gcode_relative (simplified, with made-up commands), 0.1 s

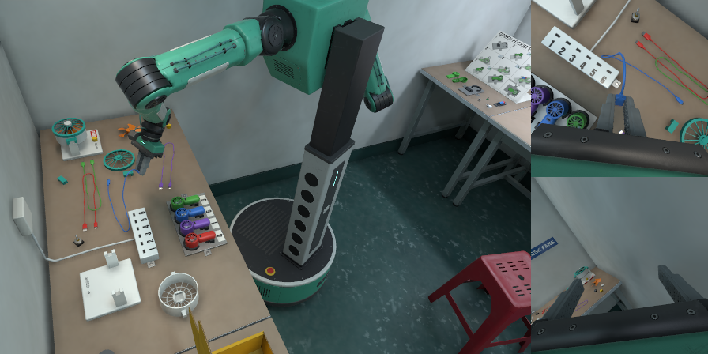R 353 -345 347, 83 55 -7, 51 -80 -30, 110. L 286 582 193, 0 45 -89, 100 1 1, 14. Base. Camera -608 1101 1126, 42 -59 -69, -76 -64 9

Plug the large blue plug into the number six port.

T2 G91 G1 X-6.7 Y11.3 Z-5.3 A3.1 B0.0 C-2.7 S0.1
